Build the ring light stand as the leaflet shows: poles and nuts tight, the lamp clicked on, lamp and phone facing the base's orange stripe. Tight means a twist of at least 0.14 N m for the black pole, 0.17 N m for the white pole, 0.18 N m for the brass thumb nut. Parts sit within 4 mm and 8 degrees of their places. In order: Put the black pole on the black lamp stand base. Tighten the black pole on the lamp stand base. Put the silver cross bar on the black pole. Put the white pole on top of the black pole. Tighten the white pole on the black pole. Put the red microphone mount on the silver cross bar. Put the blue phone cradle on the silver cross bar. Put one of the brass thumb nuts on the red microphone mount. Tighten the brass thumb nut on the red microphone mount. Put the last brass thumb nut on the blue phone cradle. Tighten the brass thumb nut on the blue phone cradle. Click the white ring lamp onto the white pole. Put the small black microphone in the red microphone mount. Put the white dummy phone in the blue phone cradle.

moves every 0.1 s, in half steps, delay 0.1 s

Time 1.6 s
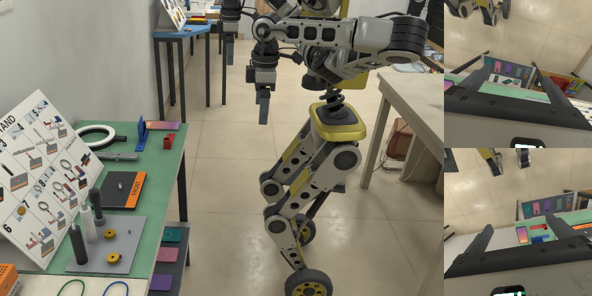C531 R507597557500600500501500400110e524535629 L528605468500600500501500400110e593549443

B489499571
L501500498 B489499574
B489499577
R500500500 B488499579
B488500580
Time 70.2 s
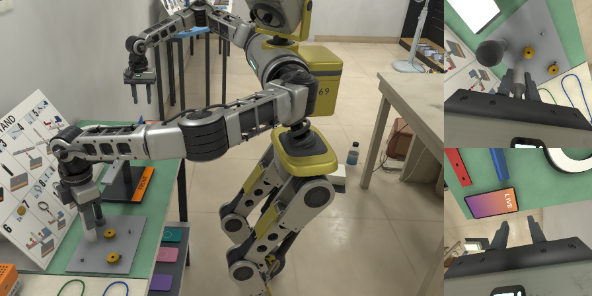C531 R425646575500600500400500499040e480571617 L421652415500600500564500423024e490584402

L500474500
L502450501500498500500
L505430504
L510416510500496500500
L515412513500492500500e512458494
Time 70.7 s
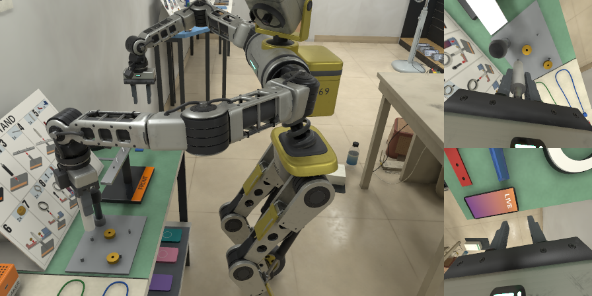C531 R425646575500600500400500499040e480571617 L422640416500600499565500424024e492580401

L518406516500490500500e514454495
L520400517501490498500e510454500
L520398520501490498500
L518404526500488500500
L514420542500482500500
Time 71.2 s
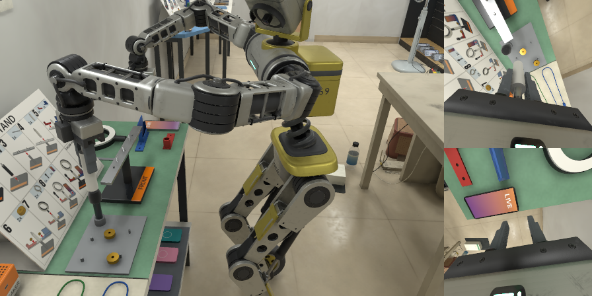C531 R425646575500600500400500499040e480571617 L427613421500600500572500430024e495568400

L508436560500474500500
L501456583500468497500
L498468598501462498500e468470546
L497474602500458500500
L498476600499458502500
